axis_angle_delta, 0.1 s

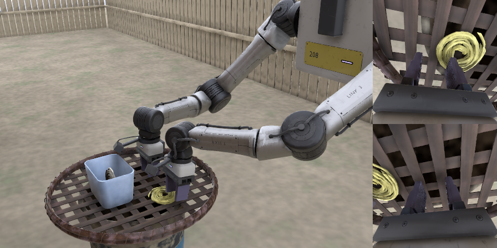R 574 -259 443, 4 1 -100, 3 -100 -1, 38. L 564 -91 445, 14 0 -99, 4 -100 1, 45. Camera 992 780 1052, -44 -82 -38, -88 48 -3

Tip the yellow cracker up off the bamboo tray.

right position: -0.5 2.5 -0.1; rotation: 0.00 0.16 -0.99 8.6
left position: 2.2 2.4 -0.1; rotation: 0.00 -0.16 -0.99 8.6
